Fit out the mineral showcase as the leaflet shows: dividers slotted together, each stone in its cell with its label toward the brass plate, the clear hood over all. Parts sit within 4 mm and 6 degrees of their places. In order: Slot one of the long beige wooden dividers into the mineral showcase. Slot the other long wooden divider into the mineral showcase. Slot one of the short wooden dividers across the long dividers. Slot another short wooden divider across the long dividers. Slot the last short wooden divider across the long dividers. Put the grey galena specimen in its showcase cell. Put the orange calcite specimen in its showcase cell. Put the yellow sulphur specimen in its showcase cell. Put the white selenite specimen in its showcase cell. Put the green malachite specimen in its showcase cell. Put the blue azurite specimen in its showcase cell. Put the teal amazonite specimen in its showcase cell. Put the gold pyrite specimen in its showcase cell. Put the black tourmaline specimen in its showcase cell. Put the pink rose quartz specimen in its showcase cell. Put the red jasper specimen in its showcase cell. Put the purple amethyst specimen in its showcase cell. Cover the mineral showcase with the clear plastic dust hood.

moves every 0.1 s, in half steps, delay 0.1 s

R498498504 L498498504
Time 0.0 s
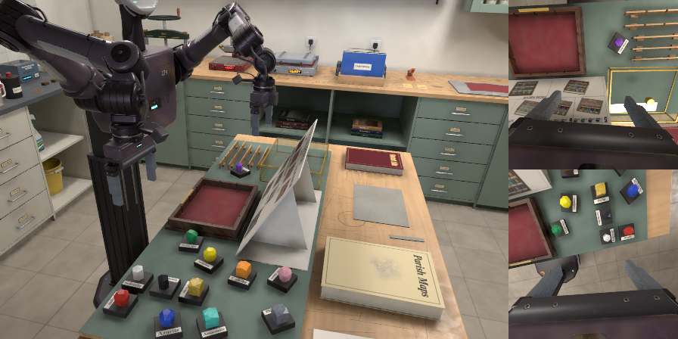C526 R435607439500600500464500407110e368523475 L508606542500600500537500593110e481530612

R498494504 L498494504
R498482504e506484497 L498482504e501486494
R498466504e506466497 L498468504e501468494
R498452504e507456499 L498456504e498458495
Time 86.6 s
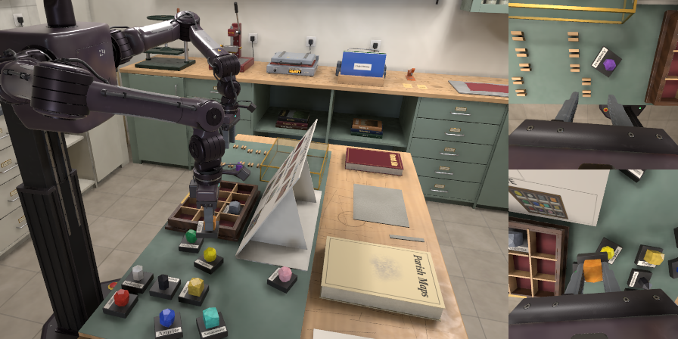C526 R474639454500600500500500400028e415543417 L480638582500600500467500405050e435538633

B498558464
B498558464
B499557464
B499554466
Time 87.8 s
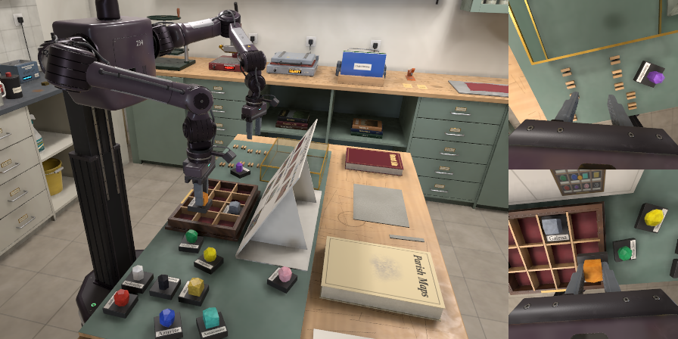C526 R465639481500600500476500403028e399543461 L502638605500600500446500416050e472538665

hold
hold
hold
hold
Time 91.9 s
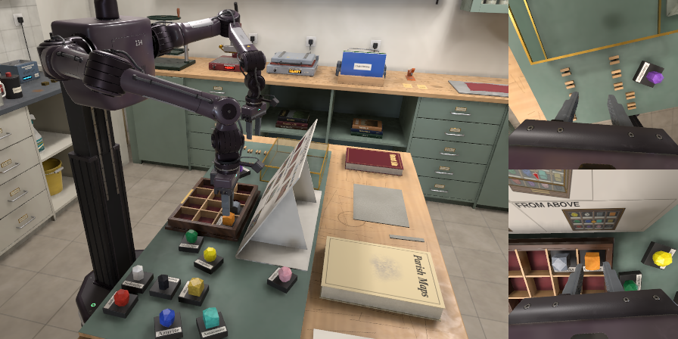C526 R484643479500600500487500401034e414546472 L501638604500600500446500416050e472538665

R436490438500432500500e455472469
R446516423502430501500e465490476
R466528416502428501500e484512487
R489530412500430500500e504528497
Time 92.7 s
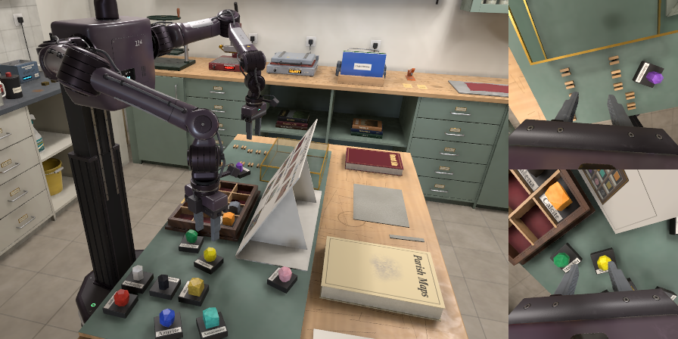C526 R473645449500600501576501435051e406545465 L501638604500600500446500416050e472538665

R502502483500484500500e523516517
R499498493e516512513
hold
R496500503498500499500
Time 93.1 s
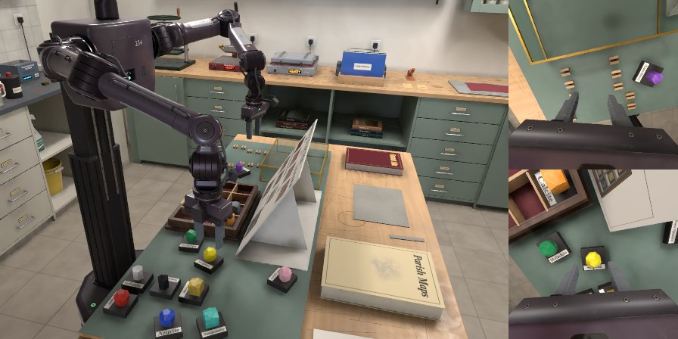C526 R475646444499600501585501447051e409548467 L501638604500600500446500416050e472538665

hold
hold
R497518501
R495538502
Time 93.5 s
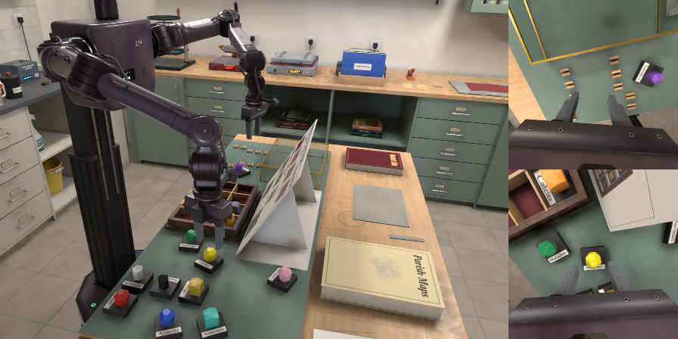C526 R475647444500600500585500447051e408548467 L501638604500600500446500416050e472538665

R496544503
R497540501498498499500
R495528502
R496514503
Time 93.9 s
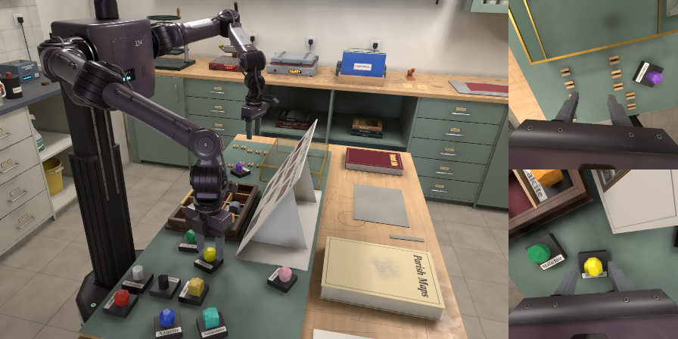C526 R475656444500600500585500448051e410554468 L501638604500600500446500416050e472538665

R497504501
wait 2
R496498503500500500460
R496498503500500500460
R497498501500500500460
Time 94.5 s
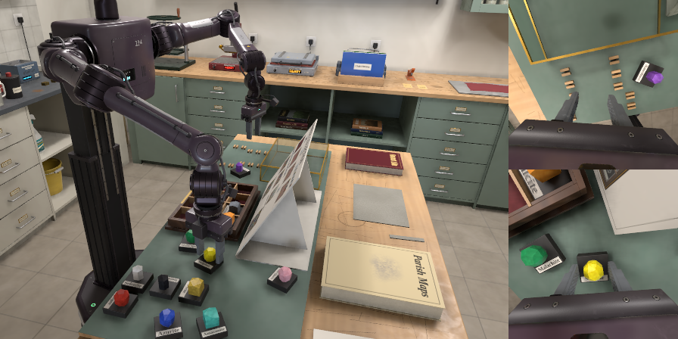C526 R474658444500600500585500448051e410555469 L501638604500600500446500416050e472538665

hold
hold
R496498503500502500462
hold
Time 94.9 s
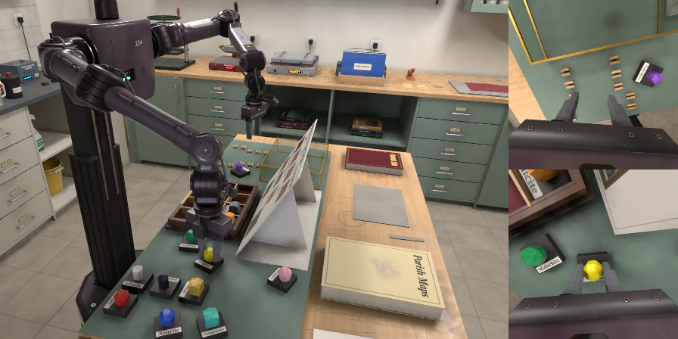C526 R475658444500600500585500448031e411555469 L501638604500600500446500416050e472538665

hold
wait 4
R495478502
R496456503500502500500
R499428511500514500500
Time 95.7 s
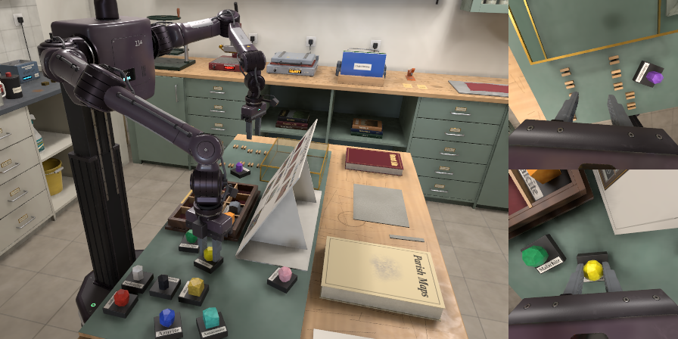C526 R475656444500600500585500447031e410554468 L501638604500600500446500416050e472538665

R502414526500528500500
R510430560500538500500
R518458592500542500500e512482511
R524480606500542500500
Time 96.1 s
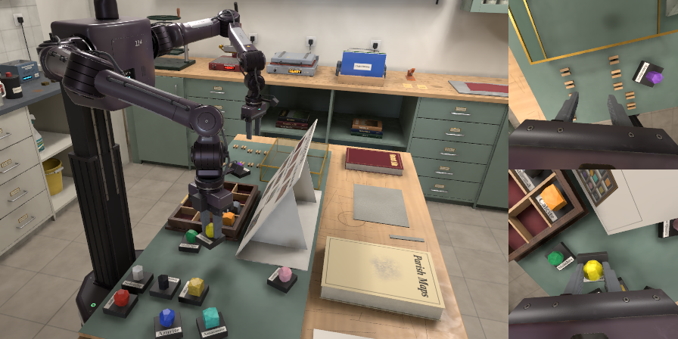C526 R476641450500600499573499432031e407546466 L501638604500600500446500416050e472538665

R527492610502542501500
R527500610502542501500e539502533
R525498609500544500500e544500540
R526496607500544500500e543502542
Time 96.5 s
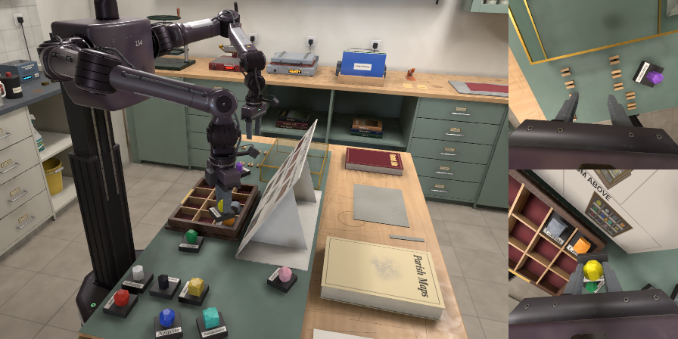C526 R482639475500600500547500412031e412545470 L501638604500600500446500416050e472538665

R525498609500542500500e547498551
R525498609500542500500e547498555
R526496607501542498500e546496562
R523500604502542501500e544504562
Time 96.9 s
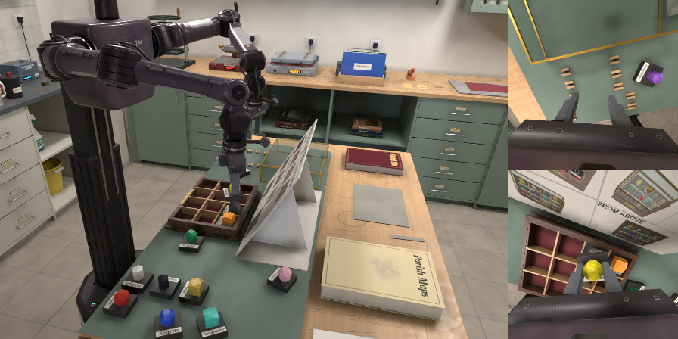C526 R489638499500600499516499401031e421545480 L501638604500600500446500416050e472538665

R522502598502540501500e542506569
R518514580500536500500e536512560
R512524557499528497500e524524552
R505530532501518498500e517526532 Le503504495
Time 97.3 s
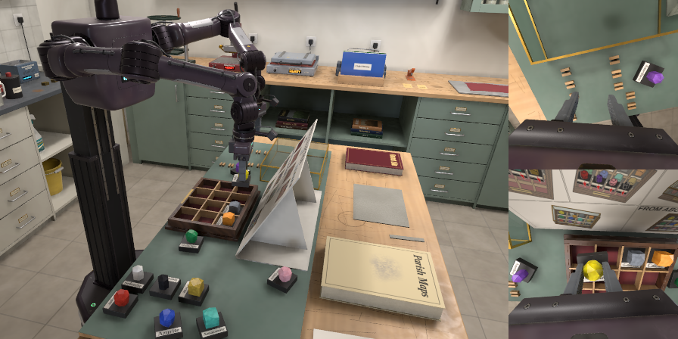C526 R494640521499600500485500401031e430545494 L501638604500600500446500416050e472538665

R499524511500510500500
R496512498
hold
R496496498501500498500
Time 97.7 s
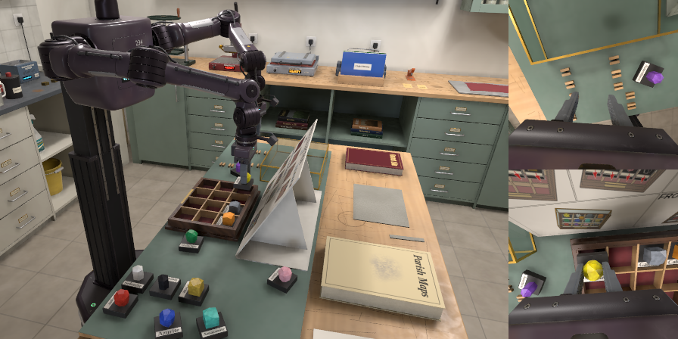C526 R495646525499600500476499403031e431549498 L501638604500600500446500416050e472538665

R497496501
R497498501500500500500
hold
hold
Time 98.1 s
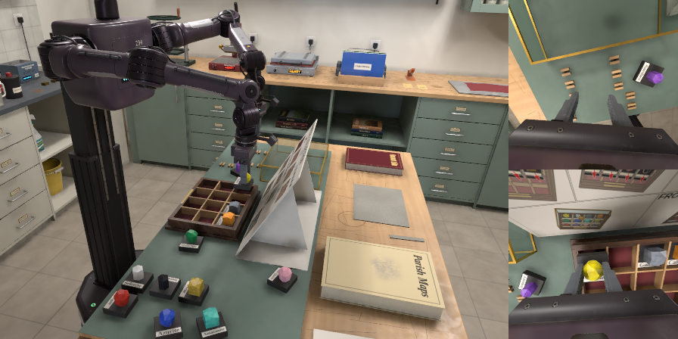C526 R495645525500600500476500403031e431549497 L501638604500600500446500416050e472538665

hold
hold
R495498497
hold
R496496498
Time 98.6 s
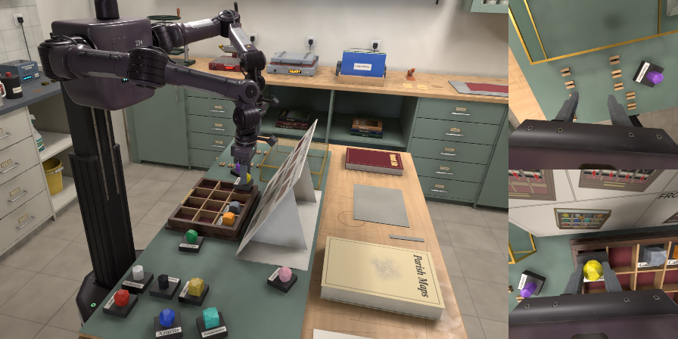C526 R495645525500600500476500403031e431549497 L501638604500600500446500416050e472538665

hold
R496498498
hold
R496504500
R496512500
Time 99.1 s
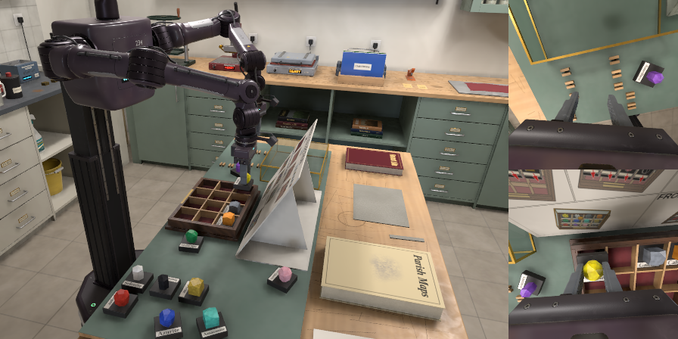C526 R495645525500600500476500403031e431549497 L501638604500600500446500416050e472538665

R496520500
R497526501
R497528501
R496526500
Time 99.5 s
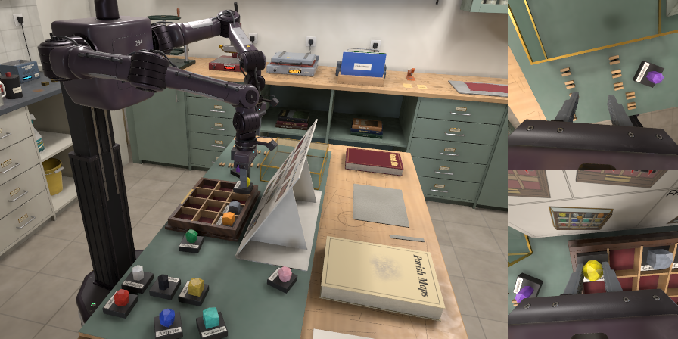C526 R495650525499600500476500403031e432552498 L501638604500600500446500416050e472538665

R494520499
R496512498
R496504498
hold
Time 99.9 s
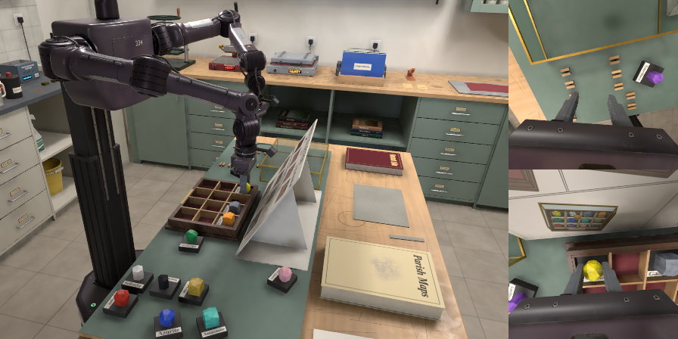C526 R495655525500600500476500403031e432555499 L501638604500600500446500416050e472538665

hold
R496502500500502500510
R496502500500502500506
R496502500500500500500
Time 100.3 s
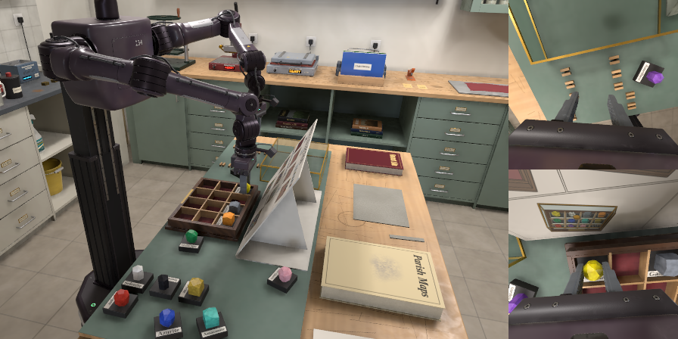C526 R495655525500600500475500403031e432555499 L501638604500600500446500416050e472538665

hold
hold
hold
R496484498
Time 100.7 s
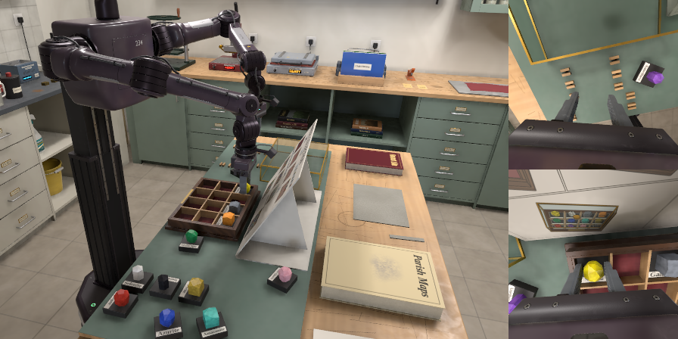C526 R495655525500600500475500403037e432556499 L501638604500600500446500416050e472538665

R496462498
R496432498500494500513
R495402497500482500500e495442488
R481398476500472500500e483430473
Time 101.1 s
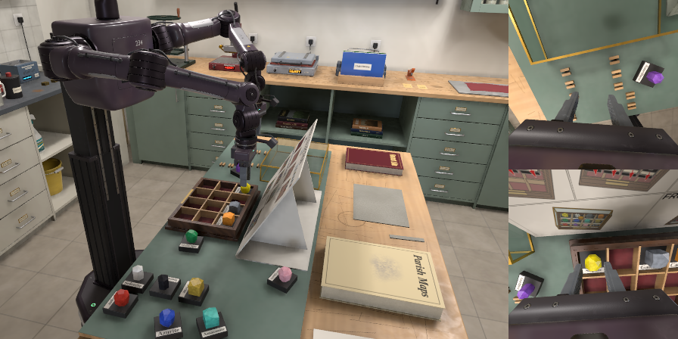C526 R495644525500600500479500402037e431551497 L501638604500600500446500416050e472538665

R461418442500464500500e465424451
R442448414500460500500e449438434
R434478400502458501500e440462426
R432500395502458501500e441484432
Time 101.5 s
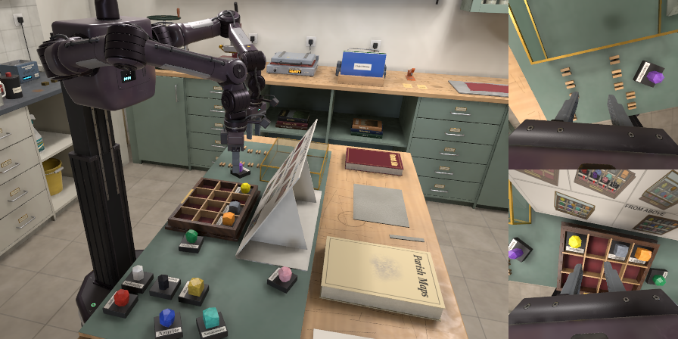C526 R486629511500600500508500400037e423535485 L501638604500600500446500416050e472538665

R432510395499460502500e438498434
R433512397500460500500e437502441
R432512399500458500500e435496449
R432514399500458500500e435500456
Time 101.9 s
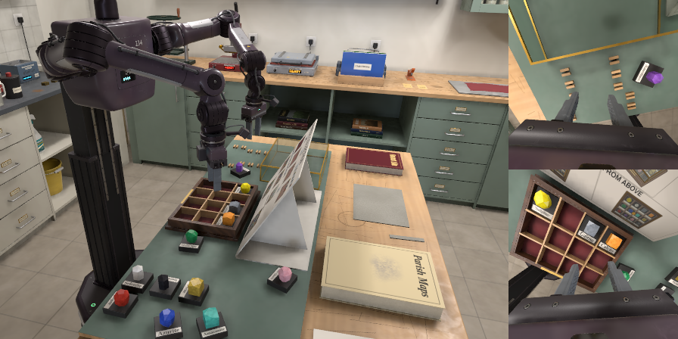C526 R472631487500600500539500408050e407532469 L501638604500600500446500416050e472538665

R435514398500458500500e434514457
R432514395500458500500e433524459
R433514397500458500500e432522465
R433514397500458500500e437524473
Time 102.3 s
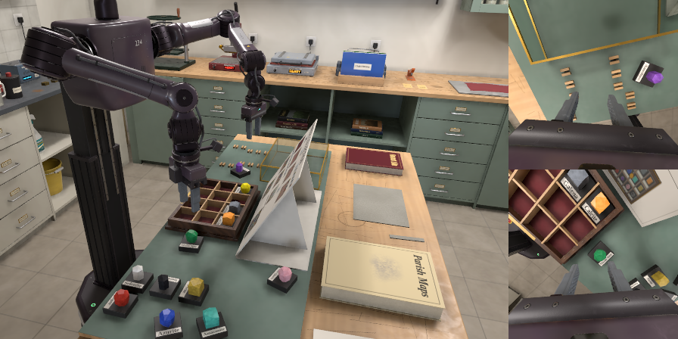C526 R457634464500600501566500425050e391534458 L501638604500600500446500416050e472538666

R433512397498458499500e447520480
R434512400497458501500e450522484
R434512400498460499500
R440518410500462500500e466526491
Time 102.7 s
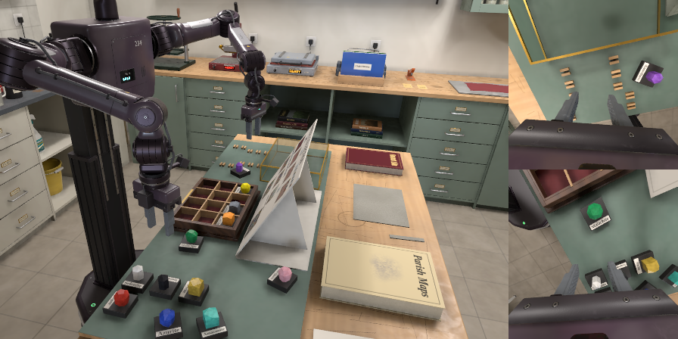C526 R443638441500600500587500450050e376539453 L501638604500600500446500416050e472538665

R452526426500466500500e485528494
R466532450499474502500e499522497
R484530475498484499500e507522499
R494520494498490499500
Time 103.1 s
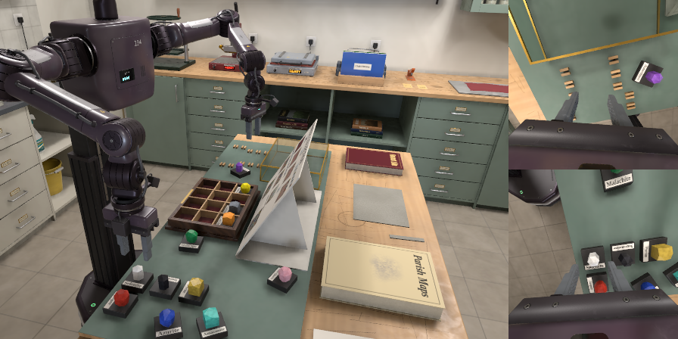C526 R434644426500600501596501471050e370545451 L501638604500600500446500416050e472538665

R497508501
hold
hold
hold
hold
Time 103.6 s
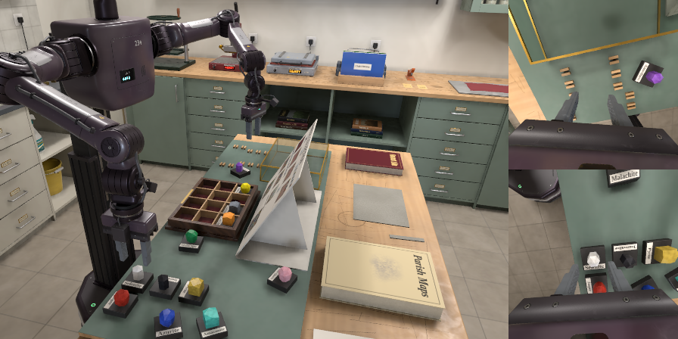C526 R433646425500600500597500474050e370546451 L501638604500600500446500416050e472538665

hold
R500496504
R501496507
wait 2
R497518501500498500500
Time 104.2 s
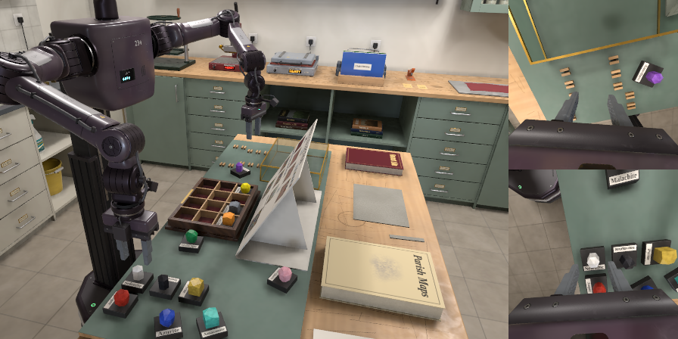C526 R434646426500600500596500474050e370546451 L501638604500600500446500416050e472538665

R496538498500496500500
R496544498500496500500
R497540501
R498528504
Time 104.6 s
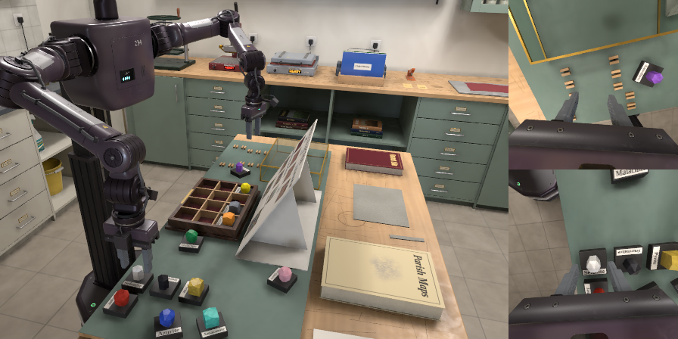C526 R433653425500600500597500476050e372549451 L501638604500600500446500416050e472538665

R499514502e509518500
hold
R496500503
hold
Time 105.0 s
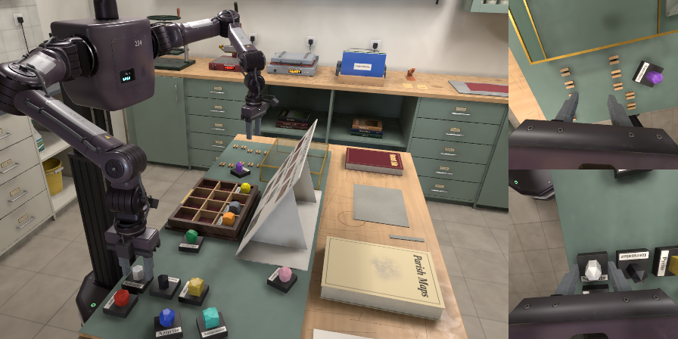C526 R433658426500600500597500476050e373552451 L501638604500600500446500416050e472538665

R499498502500500500460
R499498502500500500460
R498498504498500499460
hold
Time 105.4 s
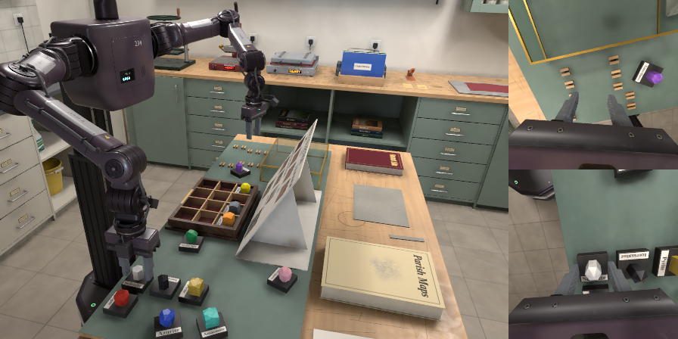C526 R434658426500600500597500476050e373552451 L501638604500600500446500416050e472538665

R499496502500500500460
R499498502500500500468
hold
hold
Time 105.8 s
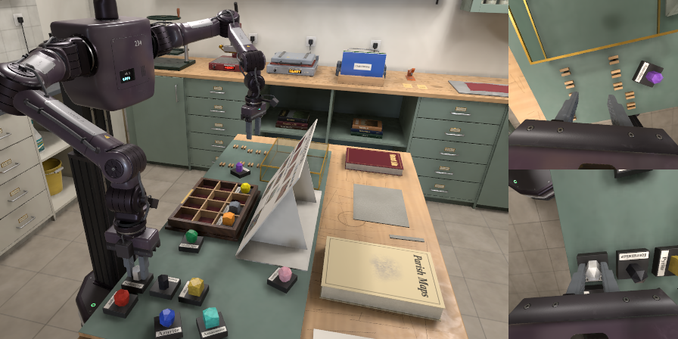C526 R434658426500600500597500476025e373552451 L501638604500600500446500416050e472538665

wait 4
R498478504500504500500
R498458512500510500500
R500452546500522500500
R503456582500536500500
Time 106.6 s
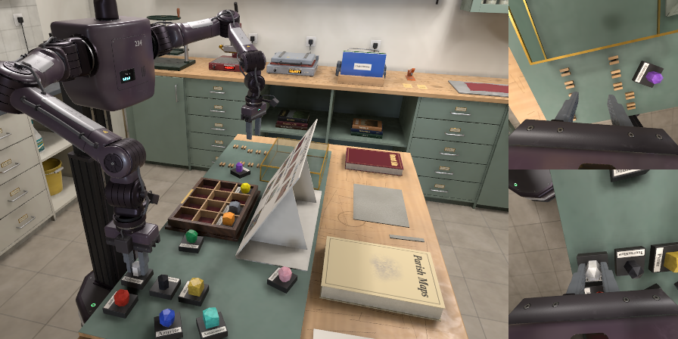C526 R434653427500600500596500472025e371550451 L501638604500600500446500416050e472538665

R507470604500544500500
R514484612502544501500e509496500
R526490612502544501500e532498504
R538490610500546500500e549502506
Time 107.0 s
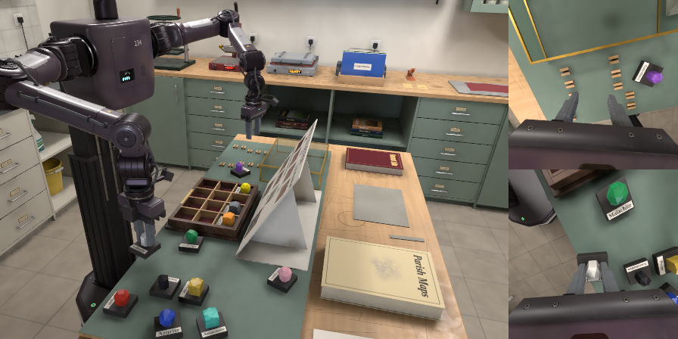C526 R435647448500600500583500445025e367549451 L501638604500600500446500416050e472538665

R547488605500546500500e563502509 Le503500495
R555484600502546501500e576500514
R562488595502546501500e587496520
R570488588500546500500e598486533
